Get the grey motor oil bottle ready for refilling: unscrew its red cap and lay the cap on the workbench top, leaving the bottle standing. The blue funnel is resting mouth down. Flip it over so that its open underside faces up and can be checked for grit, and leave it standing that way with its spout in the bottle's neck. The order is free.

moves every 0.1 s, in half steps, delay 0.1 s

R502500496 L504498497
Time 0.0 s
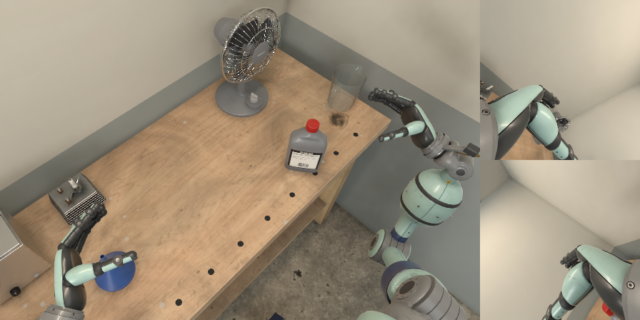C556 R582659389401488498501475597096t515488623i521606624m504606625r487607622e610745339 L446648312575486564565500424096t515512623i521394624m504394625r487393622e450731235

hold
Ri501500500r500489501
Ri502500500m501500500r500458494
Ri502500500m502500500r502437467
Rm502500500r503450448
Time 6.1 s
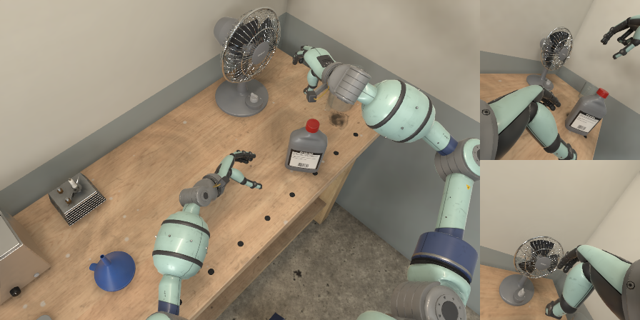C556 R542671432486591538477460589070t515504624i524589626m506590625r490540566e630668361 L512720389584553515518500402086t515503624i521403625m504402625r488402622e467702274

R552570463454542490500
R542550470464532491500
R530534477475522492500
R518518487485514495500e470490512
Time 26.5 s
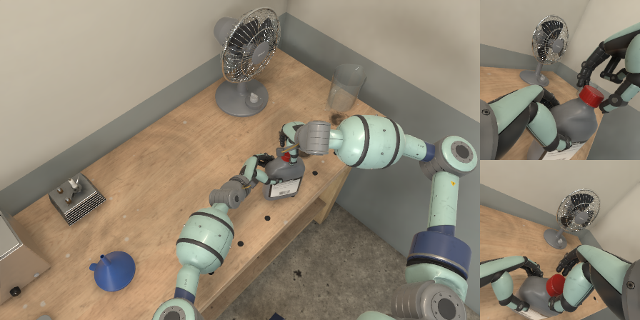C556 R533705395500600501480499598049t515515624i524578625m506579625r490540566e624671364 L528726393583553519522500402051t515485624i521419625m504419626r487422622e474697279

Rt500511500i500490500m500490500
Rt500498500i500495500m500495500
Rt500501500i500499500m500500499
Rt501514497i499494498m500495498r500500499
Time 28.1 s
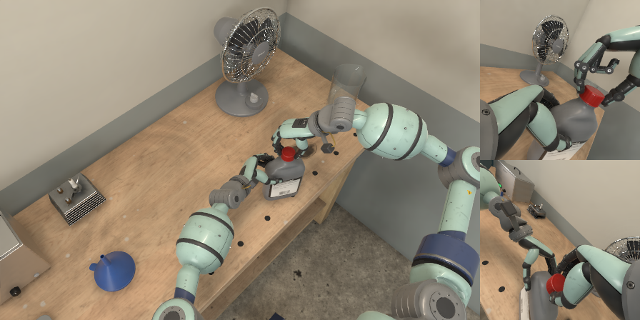C556 R533705395501600500406501535031t515523624i524569625m506568625r490541557e635674360 L528726393583553519522500402051t515485624i521419625m504419626r487422622e474697279

R504498497499410502500
R502496496499410502500t501525492i498487496m499489496r500501499e419492536
R502496496499438502500t500510498i499495499m500495499
R502496496500474500500t500499500i500501500m501500500r500499500
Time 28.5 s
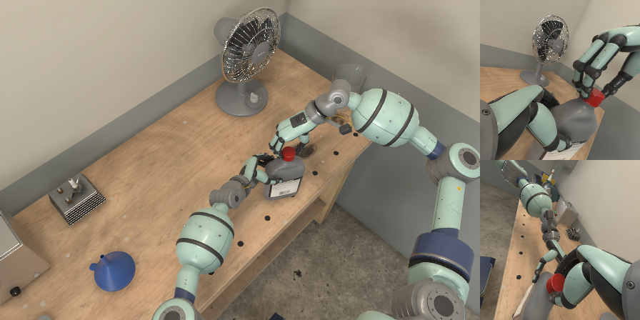C556 R533705395500600500404500473031t515523624i524569625m506569625r490542556e628674363 L528726393583553519522500403051t515485624i521419625m504419626r487422622e474697279

Rm501501500r500499501
R504498497
Rt499500500i500501500m500500499
Rt500498500i500502500m500502500
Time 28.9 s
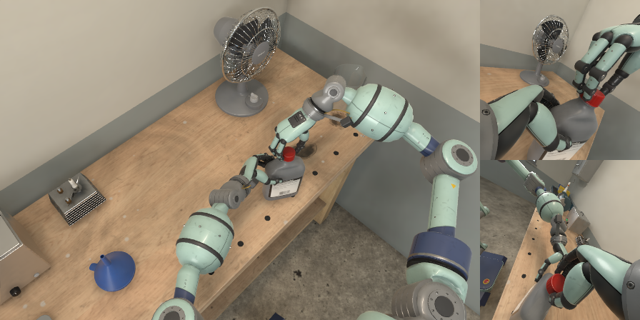C556 R533704395500600500407500462035t516521624i524571626m507571625r490542557e626674364 L528726393583553519522500402051t515485624i521419625m504419626r487422622e474697279

Rt500494500i500506500m500506500r500499502
Rt500492500i499509500m499511500r500499505 Lt500472494i500516498m500509498r501504499
Ri499507500m499508500r500499506
Rt499497500m500504500r500499506
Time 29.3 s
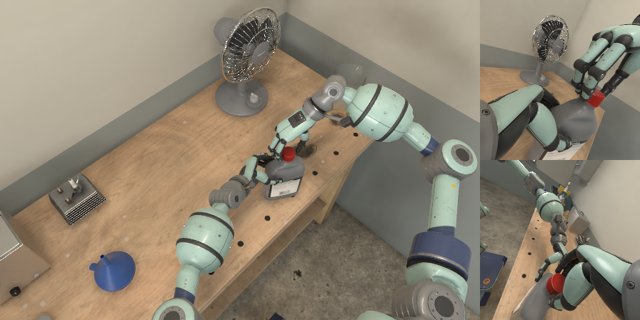C556 R533705395500600500407500462047t516516624i524577626m507577625r490541559e625674364 L528726393583553519522500402051t515485624i521419625m504419626r488422622e474697279

hold
R501498498500504500500t500501500
R501498498500534500500t500501500r500500501
R504500497501570498500 Lt500471493
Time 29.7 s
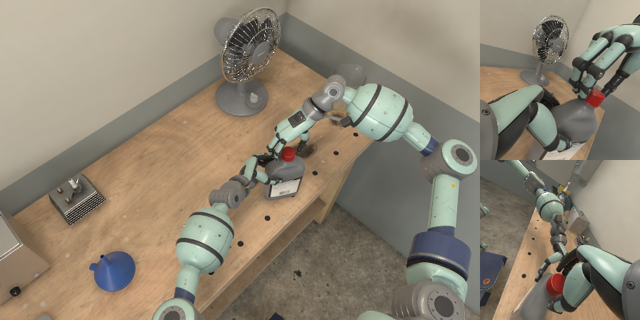C556 R533705395500600500407500463053t515513624i524580626m507581625r490540565e626674364 L528726393583553519522500402051t515485625i521419625m504419625r488422621e474697279

R504498496500588500500
R504498497500588500500
R501498498500586500500 Lt501469493i499517498m500509498
R501500498500586500500
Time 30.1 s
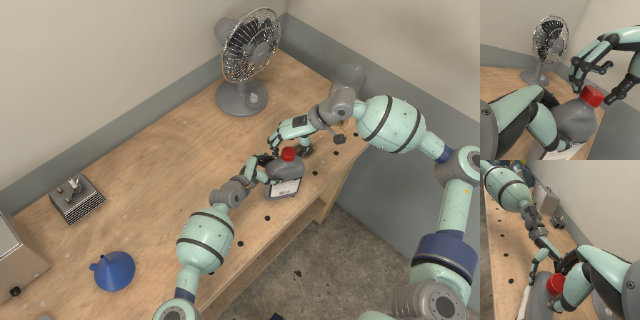C556 R534704395501600500402501518052t515513624i524580626m507581625r490540566e634675360 L528726393583553519522500402051t515485624i521419626m504419625r488422621e474697279

R501498498502586501500e477486511
R501498498502588501500
R501496498500590500500
R501498498500592500500
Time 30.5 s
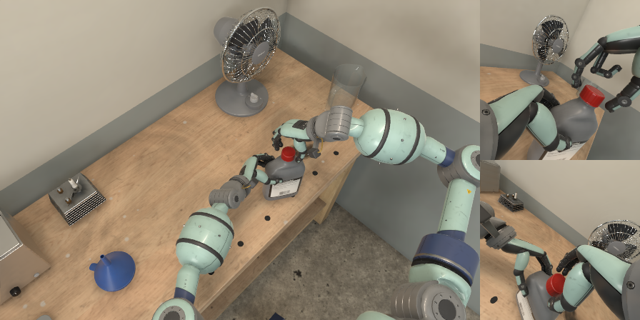C556 R534705395500600500431500572052t515513624i524580626m507581625r490540566e634673360 L528726393583553519522500402051t515485625i521419626m504419625r488422621e474697279

R501498498501576498500
R502498496501542498500
hold
hold
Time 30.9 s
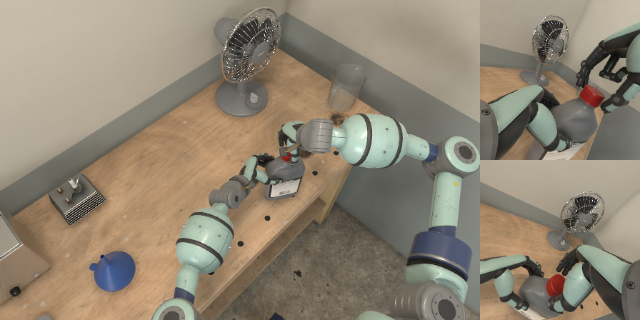C556 R533704395500600500475500597052t515513624i524580626m507581625r490540566e625670364 L528726393583553519522500402051t515485625i521419626m504419625r488422621e474697279

hold
R500508496
R500516496
R502518496
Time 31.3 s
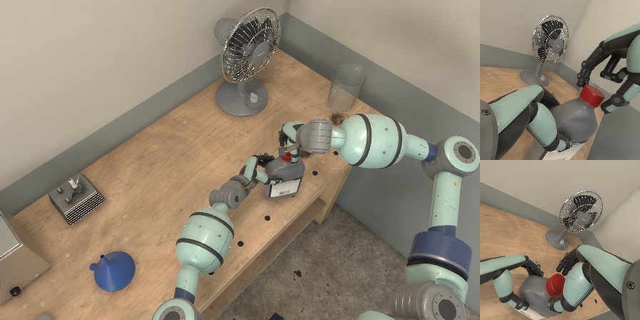C556 R533705395500600500476500597052t515513624i524580626m507581625r490540566e625670364 L528726393583553519522500402051t515485625i521419626m504419625r488422621e474697279

R504514497
hold
hold
hold
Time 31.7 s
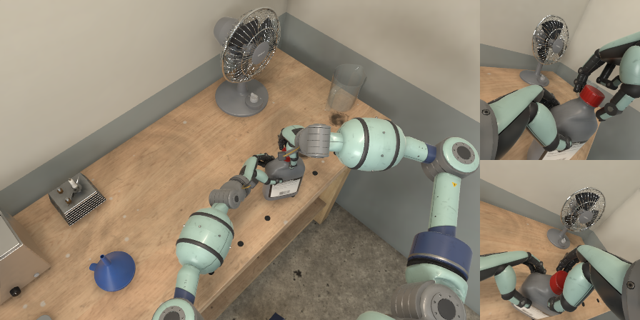C556 R534708394501600500476500597052t515513624i524580626m507581625r490540566e625671364 L528726393583553519522500402051t515485625i521419626m504419625r488422621e474697279

Rt500504500i500497500m500497500 Lt500485498i500508499m500505499r500502500
Rt500507500i500493500m500493500 Lt499500500i500501500m500501500r500501500
Rt500510500i500490500m500490500 Lt500501500i500499500m500499500r500499500
Rt500511500i500489500m500489500
Rt500511500i500489500m500489500 Lt500499500i500499500m500499500r500498500
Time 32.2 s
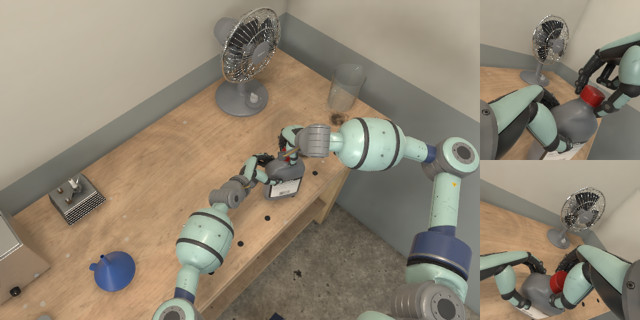C556 R533708394501600500476500597036t515521625i524572626m507572625r490540566e625671364 L528726393583553519522500402054t515488625i521418626m504418626r488422622e474697279

Rt500500499i500499500m500499500 Lt499500500i500499500m500499500r500498500
Rt501511497i499495498m499496498r500500499 Lt500504500i500495500m500495500r500495500
Rt502524492i498489496m499491495r500500497 Lt500510500i500492500m500492500r500491500
Rt503532489i498485495m499486494 Lt500511500i500490500m500490500r500489500
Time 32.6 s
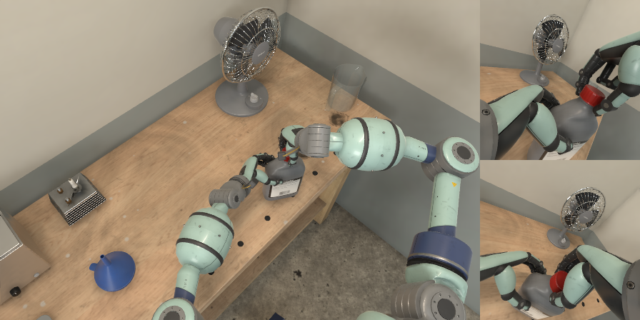C556 R533708394501600500476500597032t515522624i524569625m506570625r490540565e625671364 L528727393583553519522500402060t515490625i521414626m504415626r488418622e474697279

Rt503530490r500500497 Lr500491500
Rt503529490i498484495m500486495r500500497 Li500497500m500497500
Li500501500m500500499
Rr500500497 L494490490t500505500i500496500m500496500r500495500
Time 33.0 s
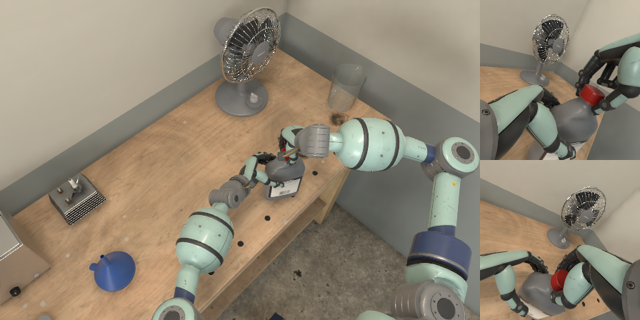C556 R533709394501600500476500597028t515525624i523568625m506568625r490540561e625672364 L528727393583553519522500402078t515499625i521406626m504407626r488407622e474697279

L476482486t500505500i500495500m500495500r500494500
R502492496r500501497 L455472482
R502486496 L437466477m500498500
R502478496 L439464478e479494487
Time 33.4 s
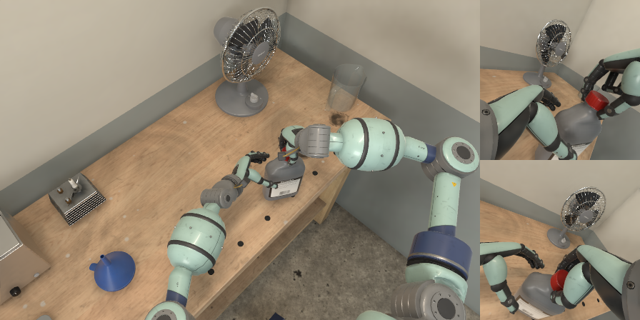C556 R534709394501600500476500597028t515525624i524568625m506568625r490541558e625672364 L521723392583553519522500403087t515504625i521402626m504402625r488401622e470696277

R502472496t502529490r500501499 L452472480e487488495
R502476496 L476478486e501492503
R503480495 L492490489e511506505
Rr500502499 Le516508508
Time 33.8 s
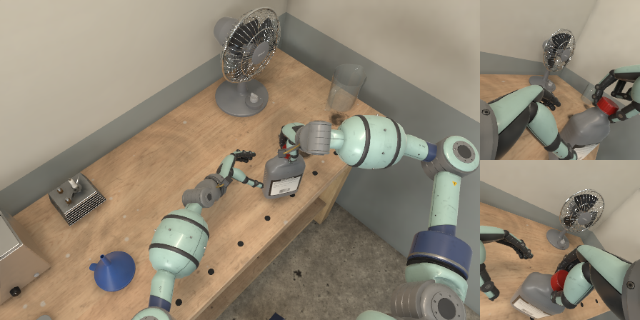C556 R533705394501600500476500597029t514525624i524568625m506568625r490542556e625670364 L512719389583553519522500402088t515505625i521402626m504402625r488401622e463693274

hold
hold
hold
L504496493
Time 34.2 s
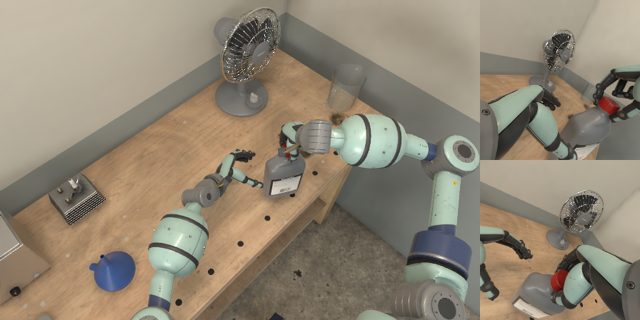C556 R533705394501600500476500597028t514525624i524568625m506568625r490544555e625670364 L512719389583553519522500402088t515505625i521402626m504402625r488401622e463692274

hold
hold
hold
R510492503500504500500 L494488481500498500500
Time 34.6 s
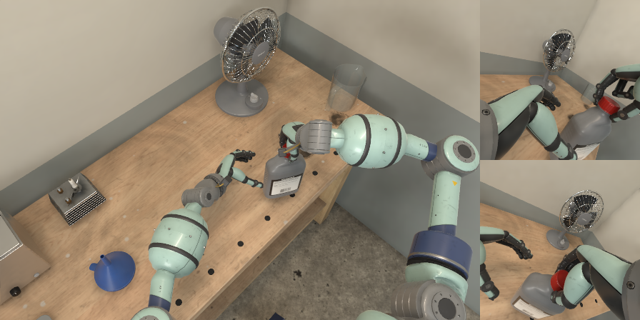C556 R533705394501600500476500597028t514525624i524568625m506568625r490544555e625670364 L512719389583553519522500402088t515505625i521402626m504402625r488401622e463692274

R516492513500508500500 L483478467500494500500
R523490521502512501500 L468464448502492501500
R525490526502514501500 L459456435502490501500
R531492531500516500500 L451450424502488501500
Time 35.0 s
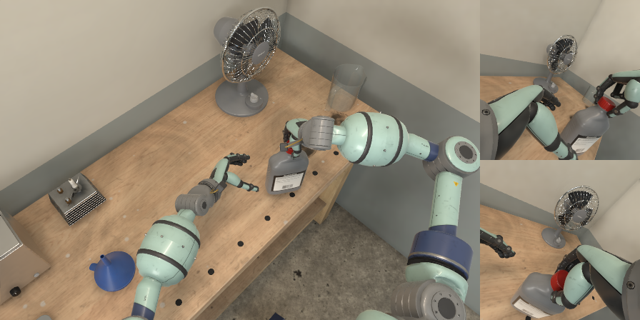C556 R537705398500600500482500598028t514525624i524568625m506568625r490544555e626671364 L507715383582553522526500403088t515505625i521402626m504402625r488401622e456688268

R535492538500518500500 L451448419501488498500e437454435
R537492539502518501500 L451448419501490498500
R537492539502518501500 L453450420500490500500
R537492539500518500500 L453450420500488500500
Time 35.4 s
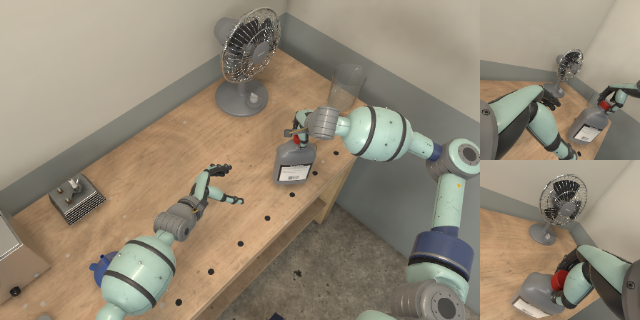C556 R543705407500600500495500600029t514525624i524568625m506568625r490544555e628671363 L495705368580552530535500406088t515505625i521402626m504402625r488401622e441674253

R535492538500518500500 L454448419500488500500
R533492537502518501500t504529490 L454450419500488500500e471472425
R529492532502516501500 L453452420500490500500e475480425
R526494524501514498500 L453452420500490500500e476494423
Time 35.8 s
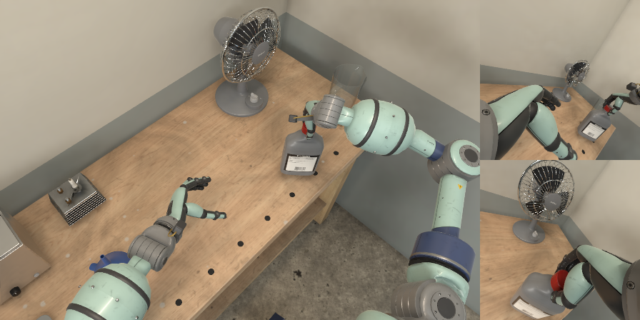C556 R550705416500600500508500600028t514525624i524568625m506568625r490544555e629672362 L483695352577551537543500410088t515505625i521402626m504402625r488401622e434660234

R521496520501510498500 L453452420500488500500e477506421
R514500512500506500500 L453452420500486500500
R509504504502504501500 L451452419500488500500
R505506498 L450452421500488500500
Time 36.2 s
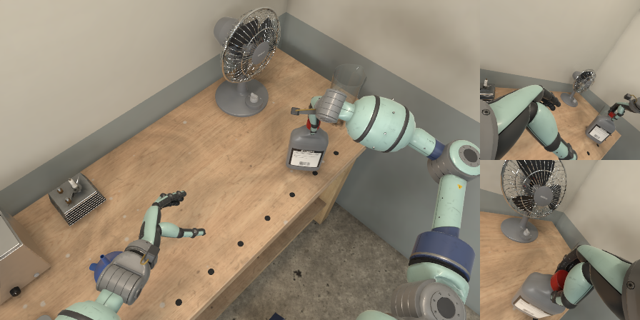C556 R553706420500600500514500599029t515525624i524568625m506568625r490544555e629672362 L471685337574550544551500414088t515505625i521402626m504402625r488401622e430653215

R504506497 L451454424500488500500e493518429
R502500496 L456456431500490500500e498512441
L465464440500492500500e498516454
L475474456500494500500e497518474
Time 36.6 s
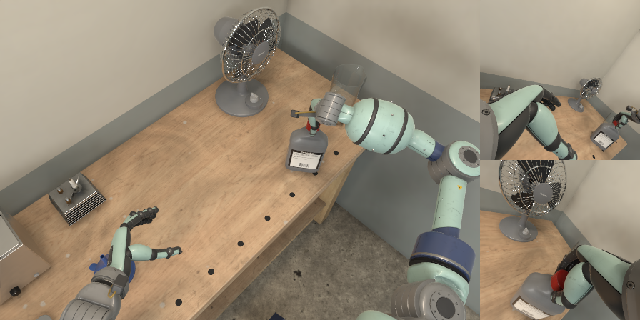C556 R554708421500600500515500599028t515525624i524568625m506568625r490544555e630673362 L460676322570550550558500419088t515505625i521402626m504402625r488401622e430654196

R502498496t503522494i498488497m500489496 L484482470500496500500e497516492
Rt501508499i499496500m500496499e475492510 L495490484e496512504
Rt500499500i500501500m500501500 Le494510517
hold
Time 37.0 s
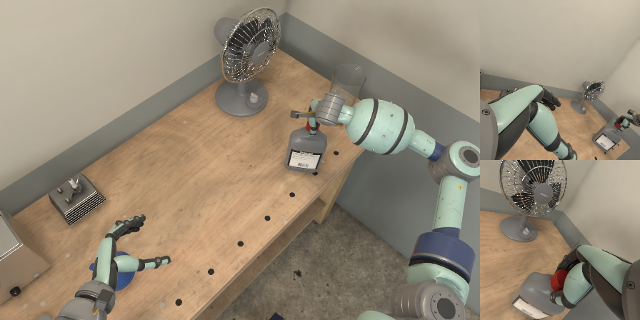C556 R553708421500600501515499599031t515523624i523569626m506569625r490544555e630673362 L456673317569550552560500420088t515505625i521402626m504402625r488401622e430656188

Rt499500499i500500499
Ri500500499m500500499
R503496495t499498500i500502500m500503500
Rt500494500i500507500m500507500r500499503
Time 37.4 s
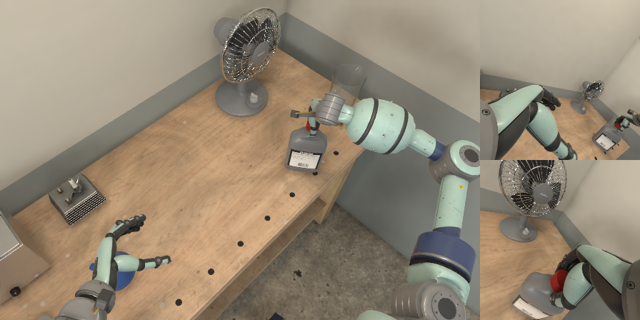C556 R553708421500600500515500599034t515522624i524571625m506571625r490544555e630672362 L456673317569550552560500420088t515505625i521402626m504402625r488401622e430656188

Rt500490500i500512500m500511500r500497506
Ri499512500m500508500r500497506
Ri500505500r500498506
Ri500499500r500500505
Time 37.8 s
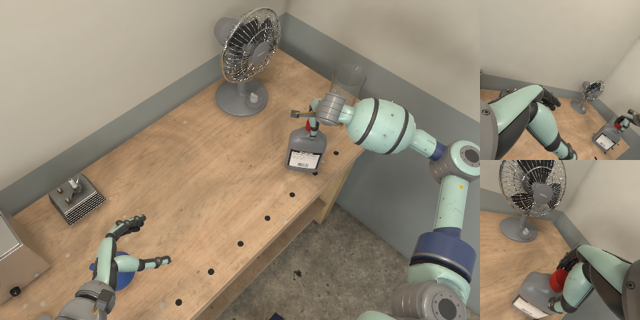C556 R554708420500600501515499599055t515513624i523584625m506581625r490540561e630672362 L457673317569550552560500420088t515505625i521402626m504402625r488401622e430656188

R501496498t500500501
R502484496500504500500r500500502
R504472497500506500500
R504478497
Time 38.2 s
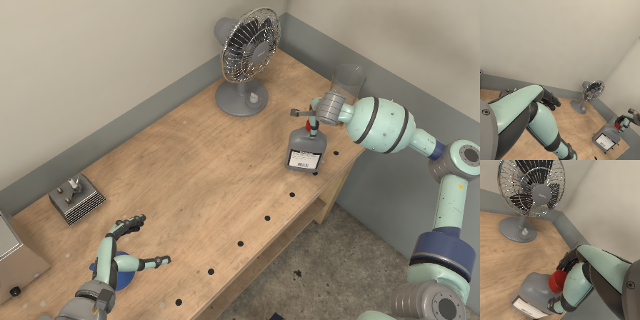C556 R553706420500600501516499599054t515512625i524581625m506581625r490540566e629672362 L456673317569550552560500420088t515505625i521402626m504402625r488401622e430656188

R501490498
hold
hold
hold
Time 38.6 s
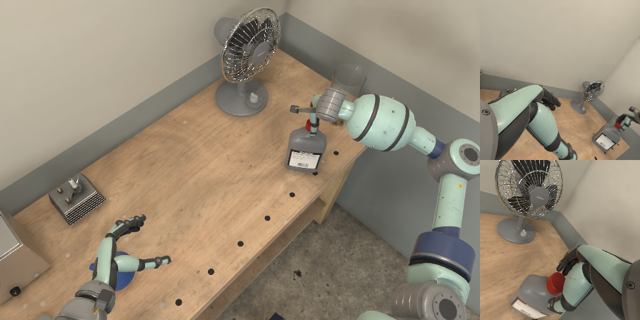C556 R553704421500600500517499598054t515512625i524581625m506581625r490540566e628671363 L457673317569550552560500420088t515505625i521402626m504402625r488401622e430656188

hold
hold
L506498496
R503500499
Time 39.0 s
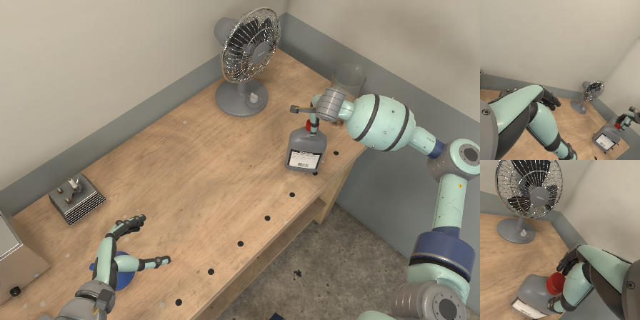C556 R553704421500600500517499598054t515512625i524581625m506581625r490540566e628671363 L457673317569550552560500420088t515505625i521402626m504402625r488401622e430656188

hold
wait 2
Rt500503500i500496500m500497500
Rt500506500i500493500m500493500
Rt500509500i500490500m500490500
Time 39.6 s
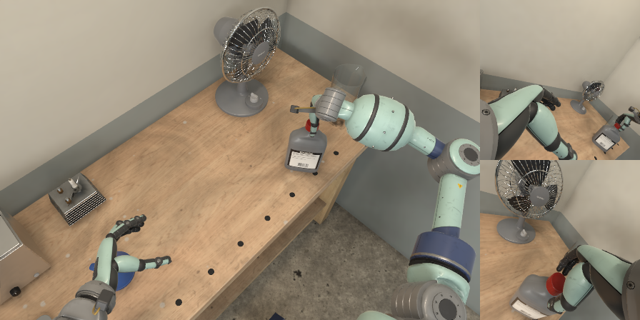C556 R553704421500600500517499598053t515513625i524580625m506581625r490540566e628671363 L457673317569550552560500420088t515505625i521402626m504402625r488401622e430656188

Rt500511500i500490500m500489500
Rt500505500i500496500m500499500
Rt501505498m500499499r500500499
R502498496t502517495i499493498m500494497r500500497
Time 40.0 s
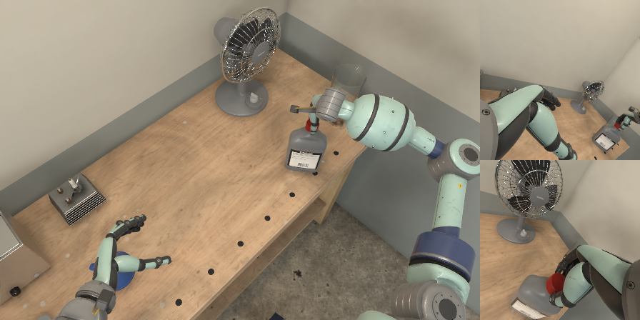C556 R553704421500600501517499598035t515521625i524572626m506571626r490540566e628671363 L457673317569550552560500420088t515505625i521402626m504402625r488401622e430656188

Rt503527491i498486496m500488495
R502500496i498485496m500488496r500500497
R502504496t502528491i498483496m500486496r500500497
R502504496499476502500
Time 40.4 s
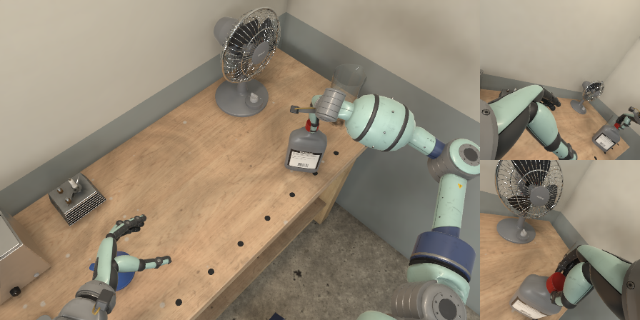C556 R553705421500600501517499598031t515524624i524572625m506570624r490540563e629671363 L457673317569550552560500420088t515505625i521402626m504402625r488401622e430656188

R503504499497434501500r500500497
R503506499497406501500
R504506497499402502500r500501497
R504506497499406502500
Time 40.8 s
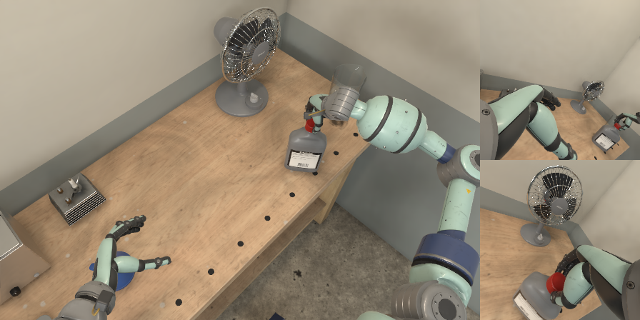C556 R553705421500600500479500598031t515524624i524571625m506569624r490540559e635674359 L457673317569550552560500420088t515505625i521402626m504402625r488401622e430656188

R504504497500410500500
R504504497498412499500r500501498
R504504497497414501500
R504504497499414502500
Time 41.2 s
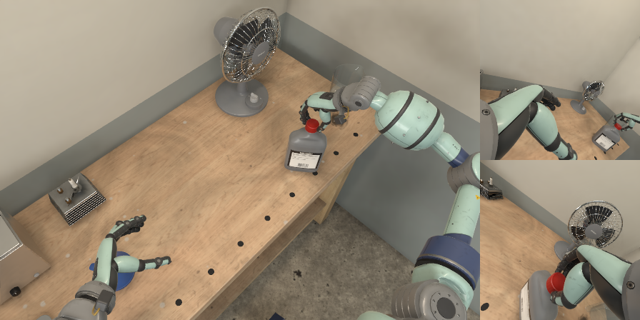C556 R553704421501600500424500565031t515524624i524571625m506569624r490541557e640675357 L457673317569550552560500420088t515505625i521402626m504402625r488401622e430656188

R504504497499414502500e442492531
R504502497500410500500
R504502497500406500500
R502496496499426502500
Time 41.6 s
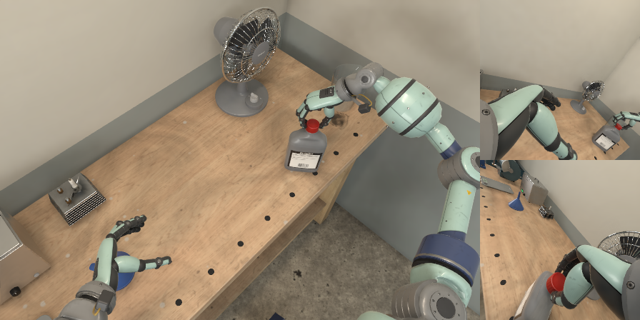C556 R554704421500600501400500509031t514524624i524571625m506570625r490542556e633674360 L457673317569550552560500420088t515505625i521402626m504402625r488401622e430656188

R503486495498464499500
R504482493
R504486493500500500500 L507498495
hold
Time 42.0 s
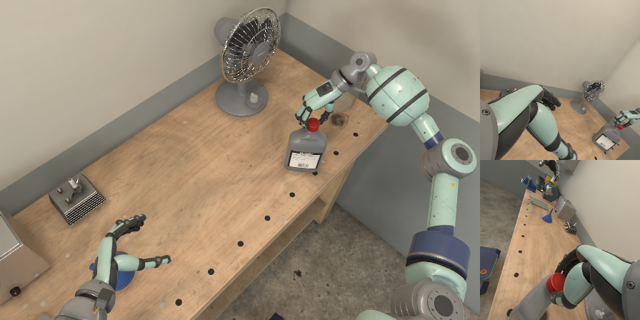C556 R553703421501600500403501476031t514524624i524571625m506570625r490542556e625673364 L457673317569550552560500420088t515505625i521402626m504402625r488401622e430656188

Rt505528491m499486495r500501500
hold
hold
R504494497
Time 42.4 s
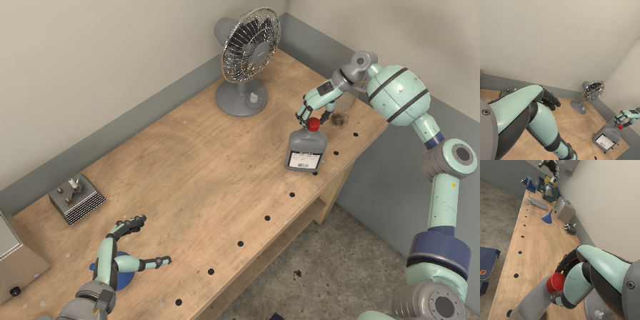C556 R553702421500600500403500476031t515524624i524571625m506569625r490543556e625673364 L457673317569550552560500420088t515505625i521402626m504402625r488401622e430656188

R504482496
R503468495
R496466489500508500500
R488472483500518500500
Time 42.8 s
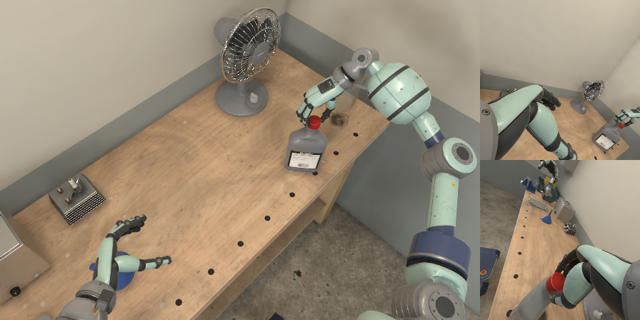C556 R553699421500600500403500476031t516524624i524571625m506569625r490543556e624672364 L457673317569550552560500420088t515505625i521402626m504402625r488401622e430656188

R482484478500528500500
R478492473500534500500
R475498470500538500500
R475502470500538500500
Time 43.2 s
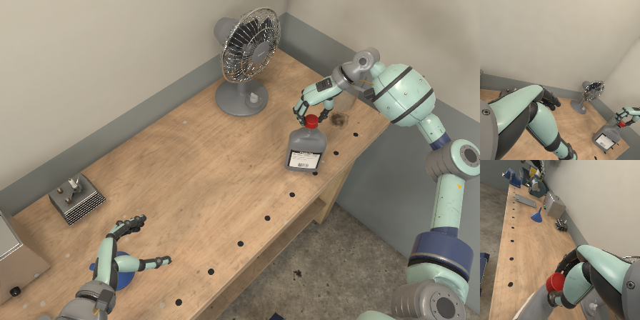C556 R550695417501600500400501494031t516524624i524571625m506569625r490543556e628672363 L457673317569550552560500420088t515505625i521402626m504402625r488401622e430656188

R474514471500538500500t502529490
R472530470500538500500
R475558470500534500500
R477582470502530501500
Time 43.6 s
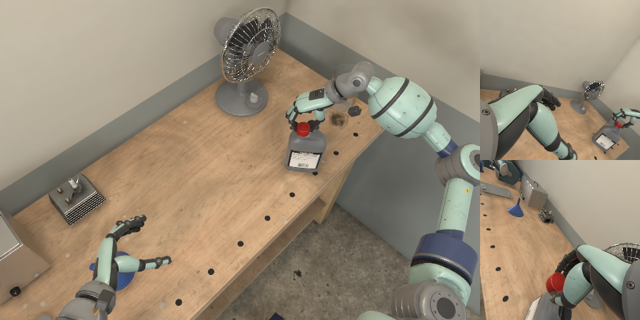C556 R544699411501600500403501522031t515524624i524571625m506569625r490543556e634674360 L457673317569550552560500420088t515505625i521402626m504402625r488401622e430656188

R479594471502530501500
R478596473500528500500
R478596473500528500500
R476596472500526500500
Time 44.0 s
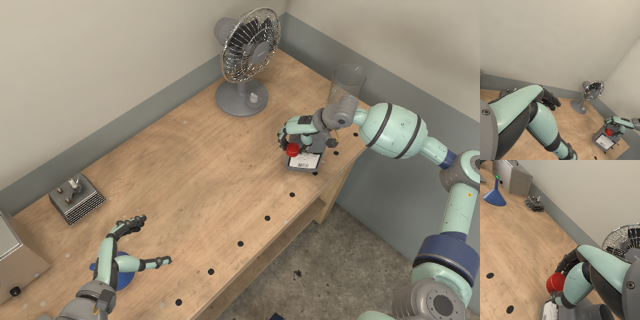C556 R538717405501600500410501543031t515524624i524571625m506569625r490543556e637678359 L457673317569550552560500420088t515505625i521402626m504402625r488401622e430656188

R476596472502526501500
R479594476502526501500i498483495e459514524
R484592478500522500500t502528491
R488582485500516500500
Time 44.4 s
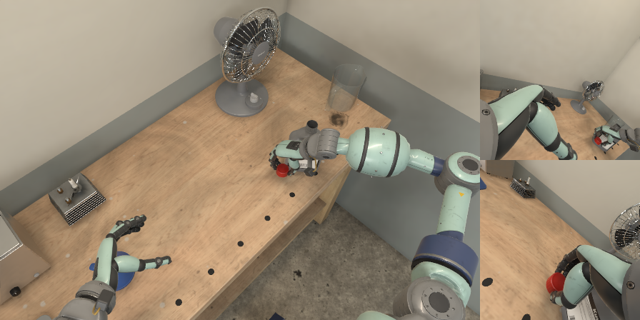C556 R533738400501600500419501559031t515524624i524571625m506569625r490543556e635681360 L457673317569550552560500420088t515505625i521402626m504402625r488401622e430656188

R496568491502510501500
R500552496
R504536497
R504524497t502522494i498488497m500490497
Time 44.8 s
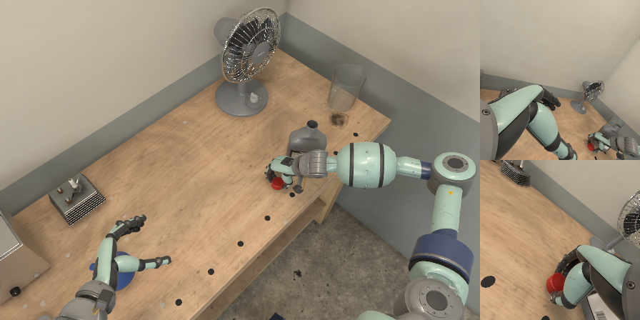C556 R531753398500600500424500565031t515524624i524570625m506569625r490543556e631684362 L457673317569550552560500420088t515505625i521402626m504402625r488401622e430656188

R502512496t500508498i499496499m500497499
R501502498t500499500i500501500m500501500
hold
Ri500501500m500501500
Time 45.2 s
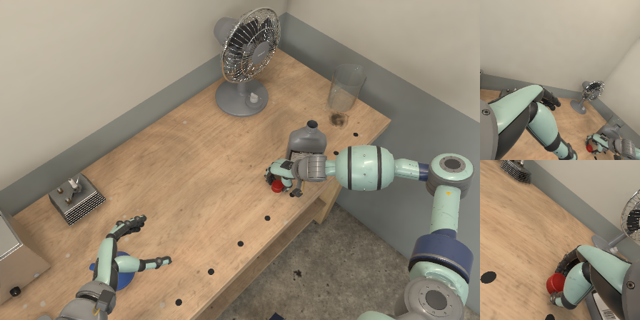C556 R531756398500600500424500565034t514522624i524572625m506570625r490543556e631685362 L457673317569550552560500420088t515505625i521402626m504402625r488401622e430656188

Rt501500500i500501500m500501500
Rt500498500i500503500m500503500
Rt500493500i500507500m500507500r500499503
Rt500490500i500509500m500510500r500498506
Rt500493500r500497507
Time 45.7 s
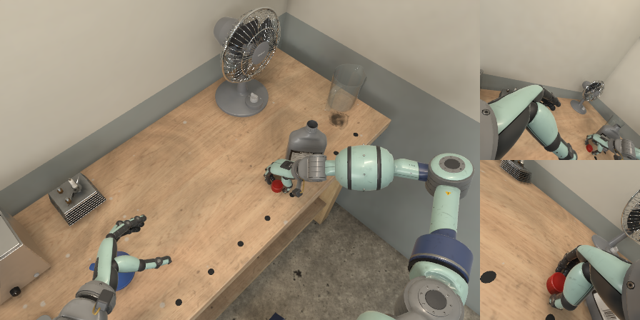C556 R531757398500600500424500565044t515517624i524577625m506576625r490542557e631685362 L457673317569550552560500420088t515505625i521402626m504402625r488401622e430656188

Ri499502500r500499506
Rr500500504
Rm501500500
hold
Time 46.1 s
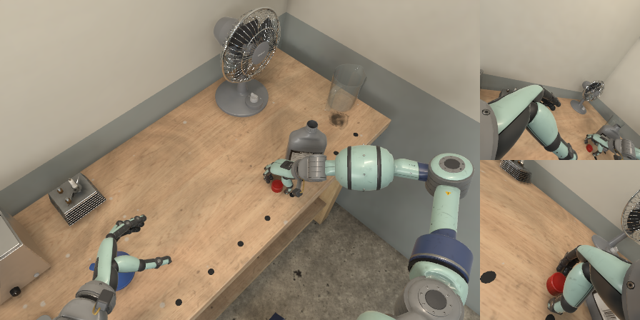C556 R531757398500600500424500565055t514512624i523581625m506582625r490541565e631685362 L457673317569550552560500420088t515505625i521402626m504402625r488401622e430656188

Rr500500501
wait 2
R502486496t501497500i500504500m500503500
R502472496t501493500i500507500m500507500
R501458498t500490500i500510500m500510500
